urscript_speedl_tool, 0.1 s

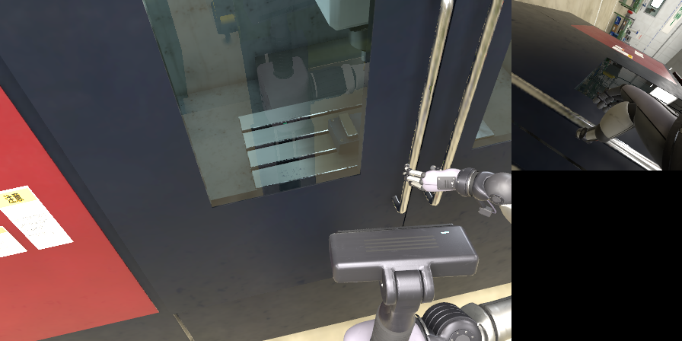R 304 892 717, -17 43 89, -98 0 -19, 53, tips 13 6 105, 18 72 106, 3 71 105, -10 72 102. Camera 2183, -9 76 65, 99 12 0

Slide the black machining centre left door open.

speedl(in_tool([-0.049, 0.002, 0.104, 0.00, 0.00, 0.00]), a=5)
rq_move(113)
set_thumb([0.000, 0.000, 0.000])
set_index([0.000, -0.019, 0.000])
set_middle([0.000, -0.012, 0.000])
set_ring([0.000, -0.010, 0.000])
